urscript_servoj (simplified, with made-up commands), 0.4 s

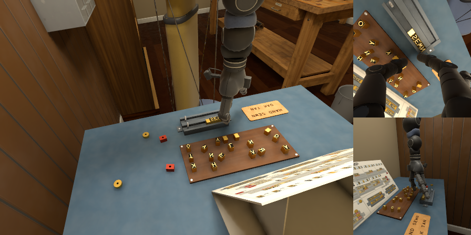R joints -8 107 -53 120 -27 -10 23, 292 -686 84, 0 1 -100, 12 99 1, 73, tips 0 -22 176, 15 21 178, -15 125 157. Torso joints 885. Base. Camera 353 -1179 528, -34 65 -68, 92 38 -10
servoj([-0.1469, 1.8688, -0.9181, 2.0962, -0.4793, -0.1712, 0.4089])
rq_move(133)
set_thumb([0.000, -0.022, 0.176])
set_index([0.015, 0.021, 0.178])
set_middle([-0.015, 0.125, 0.157])
set_torso([0.885])
set_base([0.000, 0.000, 0.0000])

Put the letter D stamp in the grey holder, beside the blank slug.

servoj([-0.0823, 1.7260, -0.7086, 1.9897, -0.7780, -0.1533, 0.8317])
rq_move(134)
set_thumb([0.000, -0.023, 0.177])
set_middle([-0.015, 0.127, 0.155])
set_base([0.000, 0.000, -0.0003])
